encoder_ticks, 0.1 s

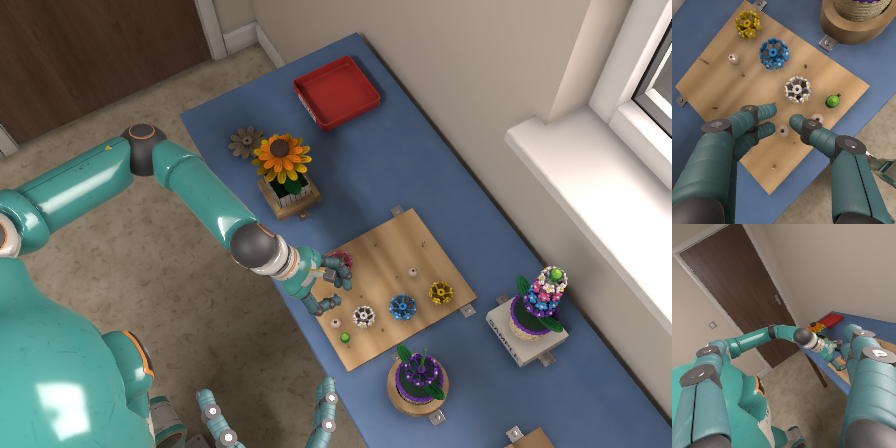R joints 25 59 52 136 -50 67 -76, 311 -222 1218, 35 93 -7, 83 -35 -43, 126, tips 0 -75 146, 12 74 147, -12 74 147. L joints 81 39 -62 110 -133 76 -63, 519 -22 853, 44 -30 -85, -80 -57 -21, 14, tips 0 15 143, 12 -16 145, -12 -17 145. Torso joints 431. Base. Camera 304 -453 2014, 22 42 -88, 83 -55 -5
2330,2715,2639,3592,1479,2813,1186,126,0,-75,146,12,74,147,-12,74,147,2973,2492,1344,3297,535,2914,1334,14,0,15,143,12,-16,145,-12,-17,145,431,0,0,2048

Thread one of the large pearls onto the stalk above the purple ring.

2330,2715,2639,3592,1479,2813,1186,126,0,-75,146,12,74,147,-12,74,147,2961,2509,1344,3302,539,2903,1326,24,0,21,146,12,-20,147,-12,-19,146,431,0,0,2048
